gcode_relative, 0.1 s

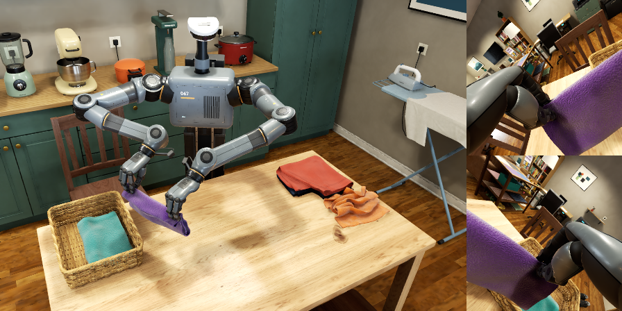R 538 -214 1040, 20 -17 -96, 76 -59 26, 4, tips 12 30 123, 24 50 125, 6 52 127, -13 49 122. L 665 -42 1037, 21 -16 -96, -76 59 -27, 6, tips 20 -28 124, 24 -51 125, 6 -50 126, -13 -48 121. Base. Camera 1686 160 1915, -85 0 -53, -2 100 3

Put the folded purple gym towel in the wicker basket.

T1 G91 G1 X0.0 Y0.0 Z0.0 A0.0 B0.0 C0.0 S0.0
T2 G91 G1 X0.0 Y0.0 Z0.0 A0.0 B0.0 C0.0 S0.0
M100 (base) 0.0 0.0 -2.7
